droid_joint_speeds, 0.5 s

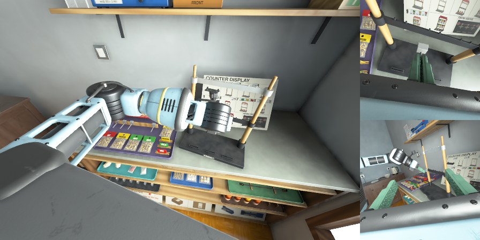R joints -4 46 29 109 146 -69 106, 362 -365 294, 40 90 18, 91 -40 -1, 101. L joints 97 20 -91 107 41 -89 -89, 529 40 214, 70 3 -71, 4 -100 0, 3. Torso joints 503. Base. Head 21 42. Camera 112 30 584, 69 26 -67, 35 -94 0

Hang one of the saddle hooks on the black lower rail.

[0.00, 0.00, 0.00, 0.00, 0.00, 0.00, 0.00, 0.08, 0.01, -0.54, 0.04, -0.75, 0.05, 0.21, -0.25, 1.00, 0.000, 0.000, 0.000, 0.000, 0.00, 0.00]
